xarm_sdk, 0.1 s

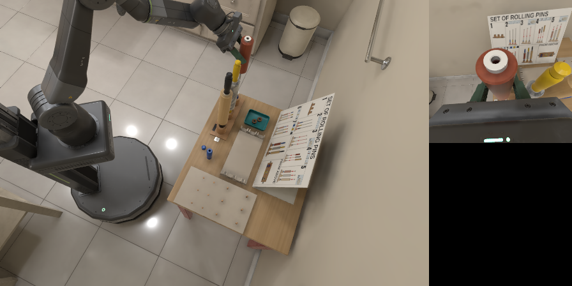R 757 78 347, 60 -45 -67, -60 -80 0, 46. Base. Camera 454 -541 1092, 13 36 -92, 97 -24 4
arm.set_servo_cartesian([756.7, 78.0, 347.2, -179.8, -48.2, -37.0])
arm.set_gripper_position(352)
base.move(0.0, 0.0, 0.0)

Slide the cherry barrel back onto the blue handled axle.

arm.set_servo_cartesian([756.1, 77.3, 300.2, -179.8, -48.1, -37.0])
arm.set_gripper_position(274)
base.move(0.1, 0.1, 0.0)
